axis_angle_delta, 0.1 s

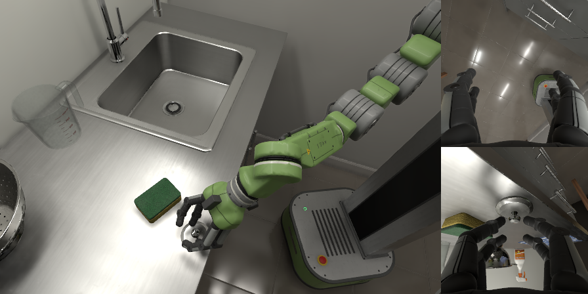R 737 154 951, 63 15 -76, -23 97 0, 29, tips 18 -22 146, 18 23 146, -18 23 146, -18 -23 146. L 592 544 953, 0 0 -100, 0 -100 0, 126, tips 18 74 147, 18 -74 147, -18 -74 147, -18 74 147. Camera 733 340 1520, -13 -57 -81, -99 13 6

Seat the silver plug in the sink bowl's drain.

right position: 0.0 0.0 -0.4; rotation: -0.61 0.71 -0.34 0.1; gripper: 2.2; thumb: 0.0 0.4 0.0; index: 0.0 -0.4 0.0; middle: 0.0 -0.4 0.0; ring: 0.0 0.4 0.0
left position: 0.0 0.0 0.0; rotation: 0.74 -0.67 -0.06 0.1
